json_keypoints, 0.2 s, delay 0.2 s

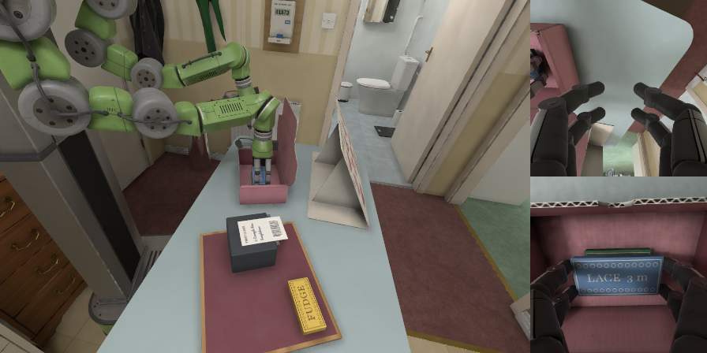R 512 -2 38, -1 0 -100, 0 100 0, 105, tips 18 -62 148, 18 59 147, -18 59 147, -18 -61 146. L 500 221 139, 26 0 -96, 0 100 0, 34, tips 18 25 146, 18 -25 146, -18 -25 147, -18 25 147. Base. Camera 428 -687 553, 12 79 -61, 99 -10 6
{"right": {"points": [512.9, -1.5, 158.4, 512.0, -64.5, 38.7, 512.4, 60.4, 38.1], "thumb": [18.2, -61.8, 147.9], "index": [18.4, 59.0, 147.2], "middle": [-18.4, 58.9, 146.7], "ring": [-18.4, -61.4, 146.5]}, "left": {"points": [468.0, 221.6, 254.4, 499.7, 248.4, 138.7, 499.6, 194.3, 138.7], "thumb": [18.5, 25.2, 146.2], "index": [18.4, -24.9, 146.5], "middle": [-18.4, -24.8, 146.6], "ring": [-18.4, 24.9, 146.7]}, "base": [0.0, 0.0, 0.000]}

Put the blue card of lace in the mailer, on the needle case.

{"right": {"points": [511.7, -1.9, 149.0, 511.9, -65.7, 29.1, 512.3, 61.5, 29.0], "thumb": [18.2, -62.9, 147.9], "index": [18.4, 60.0, 147.2], "middle": [-18.4, 60.0, 146.7], "ring": [-18.4, -62.5, 146.5]}, "left": {"points": [467.5, 221.6, 254.6, 499.3, 248.5, 138.9, 499.1, 194.4, 138.9], "thumb": [18.5, 25.0, 146.1], "index": [18.4, -24.6, 146.8], "middle": [-18.4, -24.7, 146.7], "ring": [-18.4, 24.6, 146.7]}, "base": [0.1, -0.1, 0.000]}
